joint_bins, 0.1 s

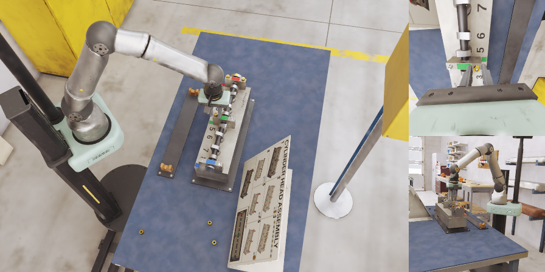R joints 31 26 -5 99 2 54 -83, 465 -296 183, 0 -1 -100, -73 69 0, 21. Torso joints 575. Base. Camera 64 -971 1347, 23 46 -86, 83 -55 -7

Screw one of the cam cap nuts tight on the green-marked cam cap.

134 129 137 126 122 130 89 49 128 128 128 128
